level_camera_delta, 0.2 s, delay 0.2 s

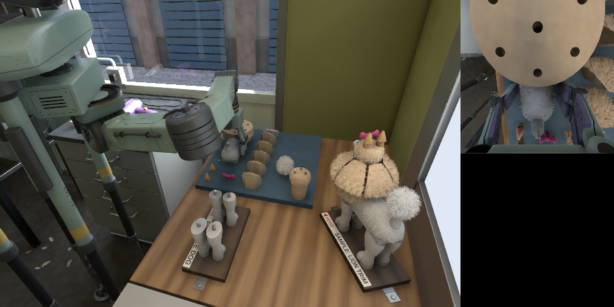R -31 580 863, 1 100 0, 96 -1 -27, 71. Base. Camera 631, -4 57 82, 100 7 0

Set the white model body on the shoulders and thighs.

R500500500500500500473
